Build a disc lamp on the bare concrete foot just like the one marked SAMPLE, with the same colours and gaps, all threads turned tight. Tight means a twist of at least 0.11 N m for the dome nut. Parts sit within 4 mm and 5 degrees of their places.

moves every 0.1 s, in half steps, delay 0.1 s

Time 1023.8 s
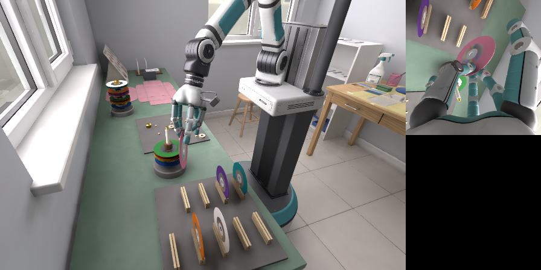C533 R483589386480590461403489523000t500494645i589471645m506506648r495505649l411471645e555480476

R499500538476526484500
R502500540476526484500
R500498540476526482500
R500498540476524482500
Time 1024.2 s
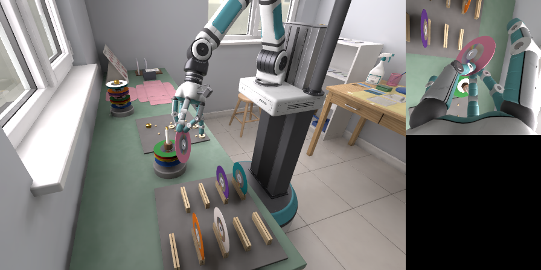C533 R483589394481584449409505542000t500494645i589471645m506506648r495505649l411471645e557477482

R499498538476524482500
R501500538476524480500
R502500540478522478500
R500498540478522478500
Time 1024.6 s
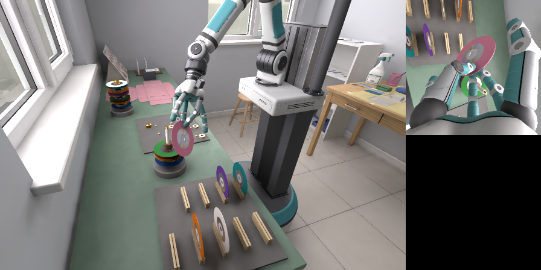C533 R483589401482577438420526555000t500494645i589471645m506506648r495505649l411470645e557476487

R499498538476522478500t500509494m490489490r509488491l500501500
R501500538476520476500
R501500538478518474500
R499500538478518474500
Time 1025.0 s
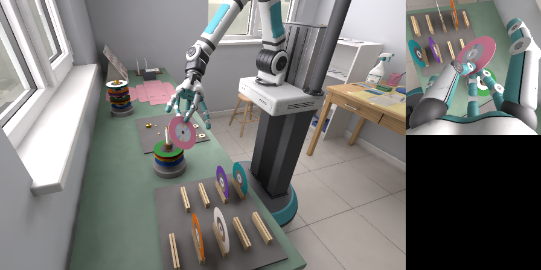C533 R483589409484568428436548560000t500493645i589471645m506506647r494505648l411471645e557475491

R499500538478518474500
R500502540478518474500
R500502540480516474500
R502502540479516472500
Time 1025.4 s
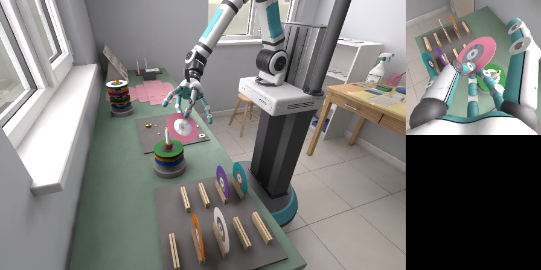C533 R482589417486558420456569558000t500493645i589471645m506505647r494505648l411471645e554476493

R501502538477514472500
R499502538477514472500
R499502538479512470500
R501500534481510472500
